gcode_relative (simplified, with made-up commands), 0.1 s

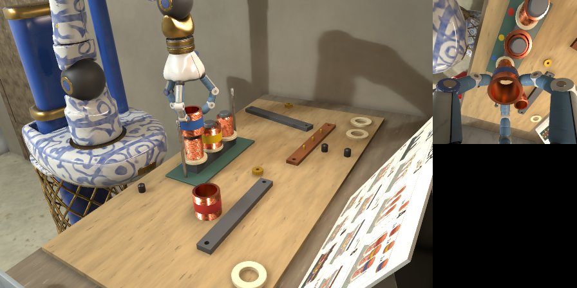R 368 95 169, 0 0 -100, 100 6 0, 51, tips 0 -33 140, 30 17 137, -29 17 137. Base. Camera 993 -407 498, -65 60 -46, 71 70 -9

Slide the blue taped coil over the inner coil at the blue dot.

G91 G1 X-0.2 Y-0.1 Z-3.9 A0.0 B0.0 C0.0 S36.7
